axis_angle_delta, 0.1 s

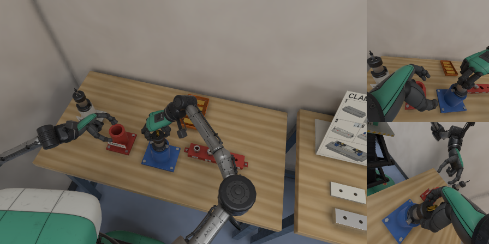R 517 -68 195, 2 1 -100, -33 94 0, 43, tips 12 17 124, 23 75 125, 6 75 125, -10 41 61, -21 39 55. L 482 104 223, 14 -70 -70, -98 -20 0, 62, tips 15 -9 124, 24 -85 125, 6 -85 125, -10 -40 66, -21 -40 60. Base. Camera 93 -269 1046, 51 12 -85, 25 -97 1

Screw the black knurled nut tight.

right position: -0.1 0.2 0.4; rotation: 0.03 0.00 -1.00 27.0; gripper: 2.9; thumb: 0.4 1.6 -0.3; index: 0.0 -0.8 -0.1; middle: 0.0 -0.7 -0.1; ring: 0.0 0.0 -0.3; little: 0.0 0.0 -0.1
left position: -0.1 0.1 0.0; rotation: 0.40 -0.87 -0.30 0.1; gripper: 6.2; thumb: 0.0 0.0 0.0; index: 0.0 0.0 0.0; middle: 0.0 0.0 0.0; ring: 0.0 0.0 0.0; little: 0.0 0.0 -0.1
base: 0.0 0.0 0.0
